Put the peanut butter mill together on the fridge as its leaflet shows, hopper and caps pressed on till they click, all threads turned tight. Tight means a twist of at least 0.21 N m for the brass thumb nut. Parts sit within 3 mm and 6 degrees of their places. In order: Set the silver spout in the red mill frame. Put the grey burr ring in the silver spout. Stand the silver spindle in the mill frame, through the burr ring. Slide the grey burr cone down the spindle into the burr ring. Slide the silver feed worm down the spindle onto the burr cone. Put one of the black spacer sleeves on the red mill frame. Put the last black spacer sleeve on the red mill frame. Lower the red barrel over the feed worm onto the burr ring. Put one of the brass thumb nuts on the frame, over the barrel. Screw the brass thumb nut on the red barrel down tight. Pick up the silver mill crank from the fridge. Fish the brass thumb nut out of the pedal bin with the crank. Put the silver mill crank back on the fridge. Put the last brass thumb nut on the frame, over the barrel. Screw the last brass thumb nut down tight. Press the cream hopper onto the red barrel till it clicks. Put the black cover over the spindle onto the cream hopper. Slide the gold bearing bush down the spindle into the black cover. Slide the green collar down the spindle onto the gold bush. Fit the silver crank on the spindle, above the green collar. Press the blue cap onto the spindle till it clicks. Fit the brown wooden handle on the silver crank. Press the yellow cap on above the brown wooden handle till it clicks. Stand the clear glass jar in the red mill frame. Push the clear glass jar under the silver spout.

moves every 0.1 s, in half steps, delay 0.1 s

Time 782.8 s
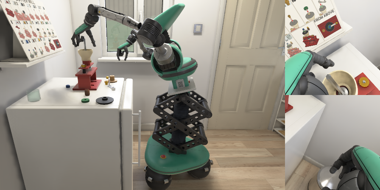C521 R462567629501599485400500497017t515524624i515570625m507543574r490541566l479539560e516565702 L416531539505596528599499486094t515508624i523402627m506397625r490460566l478461559e508509481

L491498443496502501500t500486501i501505499m500512500
L489502412494502502500t500486500i501505498m500512500
L490510398491504502500t499489500i500504498m500512500
L495522391490504500500t499489500i500506499m500512500
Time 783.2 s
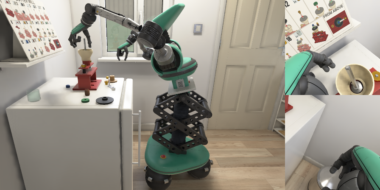C521 R462567629501599485400500497017t515524624i515570625m507543574r490541566l479539560e516565702 L414531524504597524599499485069t515494624i524408625m506410625r490460566l478461559e509513477

L501534395490504500500t500489500i500511500m500512500
L509550399490502503500t500496500i500512500m500506500
L517564405490502503500t500497500i500511500m500505500
L524574417491502502500t500498500i500505500m500503500
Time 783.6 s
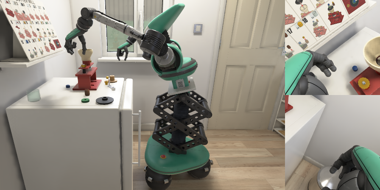C521 R462567629501599485400500497017t515524624i515570625m507543574r490541566l479539560e516565702 L415541503503598518599500483050t515486625i524420625m506421625r490460566l478461559e513524469

L530580425490504500500i500501500m500502500
L537586435488504502500t501484497i499507499m500508498r500500498l500500498
L544588442488504502500t500499500i500501500m500501500r499500500l501500500
L550588450491504502500t501489498i499507499m500506499r500500499l501500499
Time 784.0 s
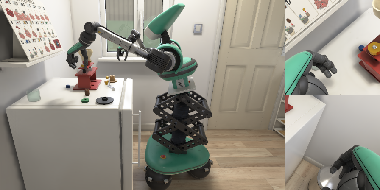C521 R462567629501599485400500497017t515524624i515570625m507543574r490541566l479539560e516565702 L422558489502599511598500481034t515476623i523426625m506427624r490460565l479461558e518547462

L557586452490504500500t500507501i500498500m500496501r500500501l500500501
L565582453490504500500l500500501e527646522
L576576455488504502500m500496501e542622528
L588560456488502502500
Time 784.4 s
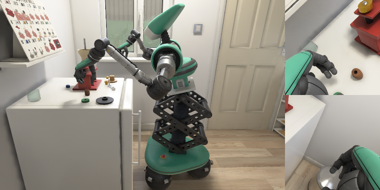C521 R462567629501599485400500497017t515524624i515570625m507543574r490541566l479539560e516565702 L434574479500600505598501478042t515481624i523425625m506424625r490460566l479461559e523577466

L594544458490502500500
L588524463493502498500
L573510470496502498500e541530513
L545500482e527506502
